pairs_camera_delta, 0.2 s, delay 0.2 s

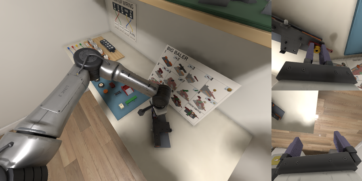R 351 265 163, 0 59 81, 83 45 -33, 94. L 114 124 582, 0 59 81, -28 -77 57, 19. Base. Head 34 54. Camera 606, 0 -59 -81

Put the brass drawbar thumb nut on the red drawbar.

R: position x=+0 y=+0 z=+0 | L: position x=+0 y=+2 z=+2 rotation rx=+0.0 ry=+13.1 rz=+17.9 grip=+10 | base forward=+0 left=+0 turn_left=+0.0
